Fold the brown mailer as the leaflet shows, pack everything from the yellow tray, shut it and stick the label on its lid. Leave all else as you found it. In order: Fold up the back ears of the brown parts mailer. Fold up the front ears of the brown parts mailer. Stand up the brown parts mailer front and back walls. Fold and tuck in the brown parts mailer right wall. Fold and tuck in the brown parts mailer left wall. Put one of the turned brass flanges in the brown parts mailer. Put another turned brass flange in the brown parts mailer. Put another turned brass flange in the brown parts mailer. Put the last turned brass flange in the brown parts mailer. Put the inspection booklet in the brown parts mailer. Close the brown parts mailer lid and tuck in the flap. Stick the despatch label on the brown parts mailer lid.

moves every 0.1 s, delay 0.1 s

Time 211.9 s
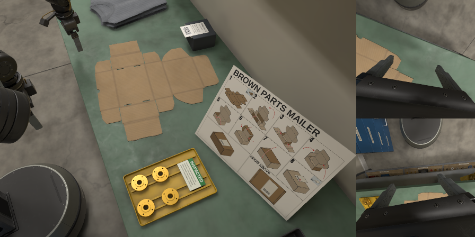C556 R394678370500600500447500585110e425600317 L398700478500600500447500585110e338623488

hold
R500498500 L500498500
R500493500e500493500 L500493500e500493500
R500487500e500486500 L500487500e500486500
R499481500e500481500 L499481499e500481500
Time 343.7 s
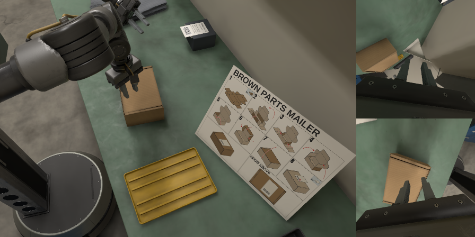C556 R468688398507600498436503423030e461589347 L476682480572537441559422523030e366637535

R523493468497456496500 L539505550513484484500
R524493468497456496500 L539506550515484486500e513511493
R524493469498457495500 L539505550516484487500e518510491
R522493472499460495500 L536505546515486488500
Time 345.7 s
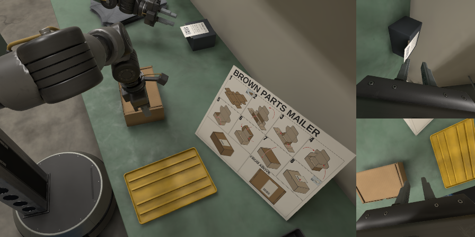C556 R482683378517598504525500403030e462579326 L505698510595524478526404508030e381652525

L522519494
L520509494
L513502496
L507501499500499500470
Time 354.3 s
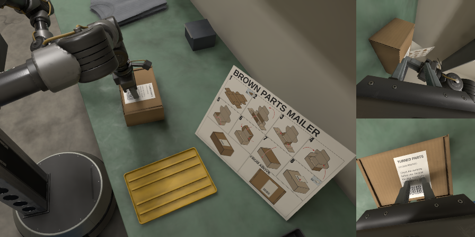C556 R467705413517598504525500403030e460604359 L444693435595512473514401503045e356682512

R482497495
R486506497
R495512499
R500511500
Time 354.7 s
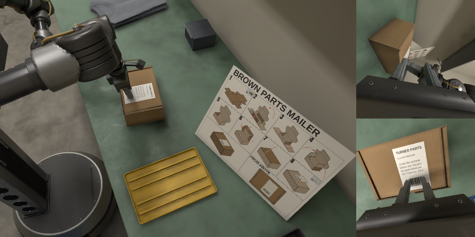C556 R461704412517598504525500403030e460603358 L444693435595512473514401503045e356682512

hold
hold
hold
hold
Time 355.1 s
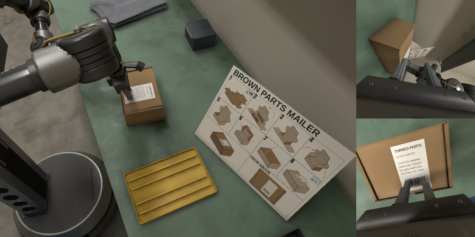C556 R461705412517598504525500403030e460604358 L444693435595512473514401503045e356682512

hold
hold
L502501501
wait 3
R501481498 L500499502
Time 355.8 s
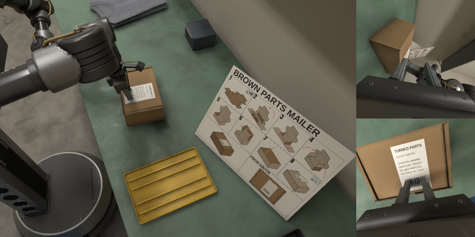C556 R461705412517598504525500403030e460604358 L444693436595512473514401503045e356682512

R502458494500500500530 L500497506500500500515
R506449481 L496489516
R508454467e504461463 L492481526
R510459457 L491475533
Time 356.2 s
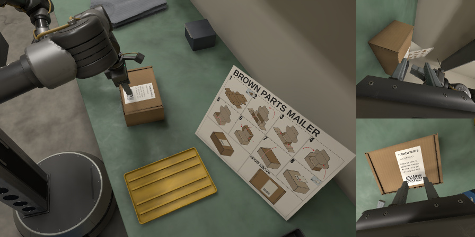C556 R463692408517598504525500403047e461594353 L444691439595512473514401503046e355679515

R510464456 L492475533
R508478471 L495485522
L498494509
R500500499
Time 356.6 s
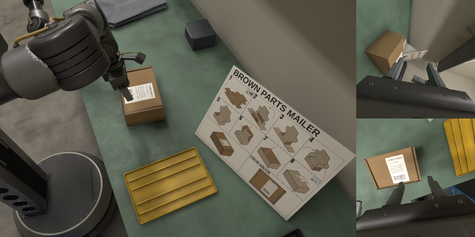C556 R466677392517598505525500403060e462582335 L440682451595513473514401503060e349665526

hold
hold
hold
hold
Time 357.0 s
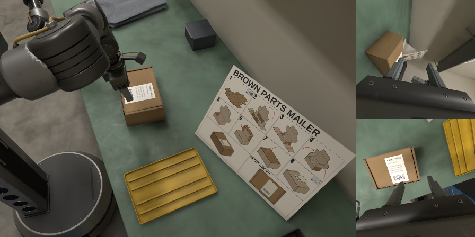C556 R466677392517598504525500403060e462582335 L440682452595512473514401503060e348664526

hold
hold
hold
R500500500
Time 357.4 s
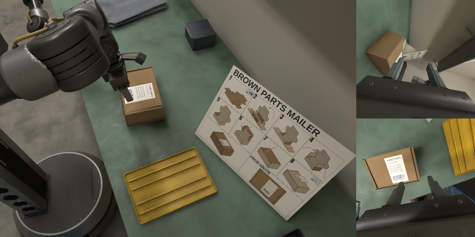C556 R466677392517598504525500403060e462582335 L440682452595512473514401503060e349664526

L500500499
hold
hold
hold
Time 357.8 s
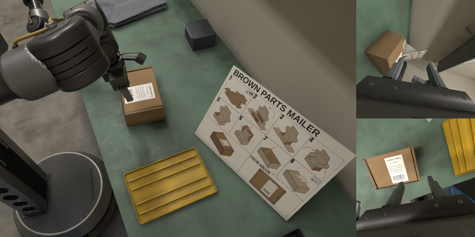C556 R466677392517598504525500403060e462582335 L440682451595512473514401503060e349665526

hold
hold
hold
hold
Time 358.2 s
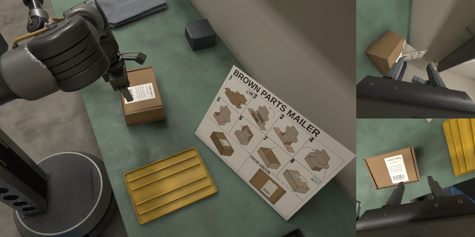C556 R466677392517598504525500403060e462582335 L440682451595512473514401503060e349665526

done
